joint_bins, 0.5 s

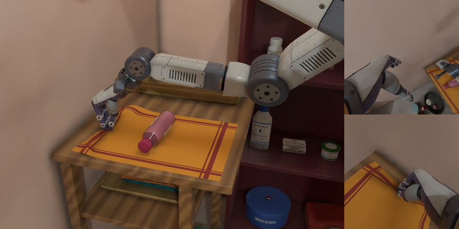R joints 40 14 -13 58 17 -59 3, 720 -278 15, 0 0 -100, 100 0 0, 0, tips 14 40 125, 20 52 126, 3 47 125, -13 47 121, -28 49 109. L joints 109 -6 -69 56 62 -98 57, 617 -103 503, 0 0 -100, -100 0 0, 96, tips 15 12 123, 21 -106 124, 4 -106 125, -13 -107 122, -28 -104 102. Torso joints 718. Camera 270 531 538, 27 -84 -47, -95 -30 -1

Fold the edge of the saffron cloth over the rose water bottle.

125 129 129 136 128 125 130 0 128 131 126 128 127 127 128 128 128 128 128 128 128 128 128 128 128 128 128 128 128 128 255 128 128 128 128 128 128 128 128 128 128 128 128 128 128 128 128
